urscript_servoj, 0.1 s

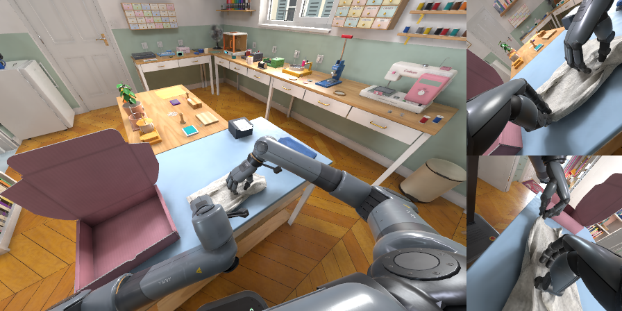R joints 30 53 -35 106 93 -75 -58, 498 -147 24, 0 3 -100, -15 99 3, 29, tips 17 24 124, 26 70 125, 6 70 125, -15 70 121. L joints 24 24 -70 126 -11 -111 86, 401 2 51, 6 2 -100, -97 -24 -6, 0, tips 16 -38 124, 24 -51 125, 6 -52 125, -13 -47 121. Torso joints 579. Base. Head -14 43. Camera 131 -21 579, 71 -18 -68, -25 -97 0
servoj([0.5292, 0.9253, -0.6096, 1.8525, 1.6291, -1.3124, -1.0149]) # right
rq_move(178) # right
set_thumb([0.017, 0.024, 0.124]) # right
set_index([0.026, 0.070, 0.125]) # right
set_middle([0.006, 0.070, 0.125]) # right
set_ring([-0.015, 0.070, 0.121]) # right
servoj([0.4274, 0.4121, -1.2154, 2.2075, -0.1876, -1.9426, 1.4999]) # left
rq_move(255) # left
set_thumb([0.016, -0.038, 0.124]) # left
set_index([0.024, -0.051, 0.125]) # left
set_middle([0.006, -0.052, 0.125]) # left
set_ring([-0.013, -0.047, 0.121]) # left
set_torso([0.579])
set_base([0.000, 0.000, 0.0000])
set_head([-0.2504, 0.7497])

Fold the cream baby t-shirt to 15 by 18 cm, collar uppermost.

servoj([0.5261, 0.9225, -0.6132, 1.8473, 1.6247, -1.3084, -1.0200]) # right
set_index([0.026, 0.069, 0.125]) # right
set_thumb([0.021, -0.067, 0.111]) # left
set_index([0.022, -0.034, 0.118]) # left
set_middle([0.006, -0.044, 0.120]) # left
set_ring([-0.012, -0.048, 0.121]) # left
set_base([0.000, 0.000, -0.0002])
set_head([-0.2476, 0.7489])
